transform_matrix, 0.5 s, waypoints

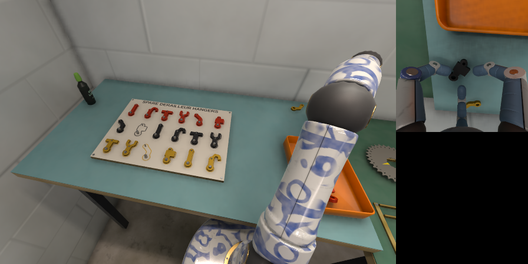R 497 -321 1010, 0 0 -100, 56 83 0, 44, tips 0 -30 133, 26 15 133, -26 15 133. Base. Camera 19 150 1509, 67 0 -74, -1 -100 0
matrix: -0.828 0.560 0.001 0.497 0.560 0.828 0.001 -0.321 0.000 0.001 -1.000 1.010; gripper: 0.044; thumb: 0.000 -0.030 0.133; index: 0.026 0.015 0.133; middle: -0.026 0.015 0.133
base: 0.000 0.000 0.000

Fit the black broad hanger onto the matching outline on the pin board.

matrix: -0.830 0.558 0.000 0.497 0.558 0.830 0.000 -0.320 0.000 0.000 -1.000 0.979; index: 0.025 0.014 0.133; middle: -0.026 0.014 0.133
